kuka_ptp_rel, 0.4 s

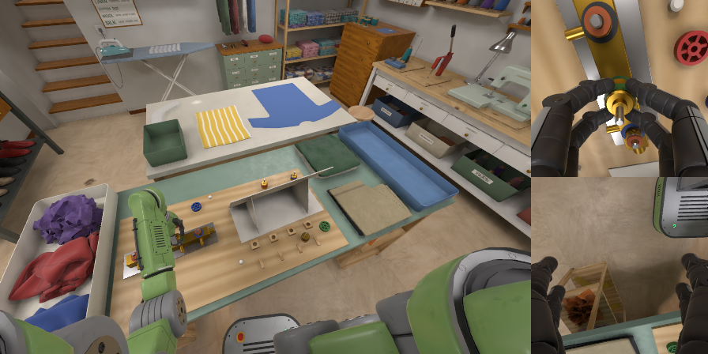R joints 85 -48 83 74 125 141 -50, 106 -496 159, 0 0 -100, 0 100 0, 126, tips 18 -74 147, 18 74 147, -18 74 147, -18 -74 147. L joints 17 -10 43 74 128 137 -68, 459 311 88, -1 0 -100, 100 1 -1, 10, tips 19 13 146, 18 -13 146, -18 -14 146, -18 14 146. Torso joints 806. Base. Camera 109 -8 829, 64 -7 -76, -10 -99 0

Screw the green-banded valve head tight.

R: PTP_REL {A1 0.01, A2 0.06, A3 -0.02, A4 -0.06, A5 0.01, A6 -0.01, A7 0.00}
L: PTP_REL {A1 -0.01, A2 -3.50, A3 7.39, A4 -5.93, A5 2.58, A6 -3.82, A7 -47.85}
L: GRIP(0.0)
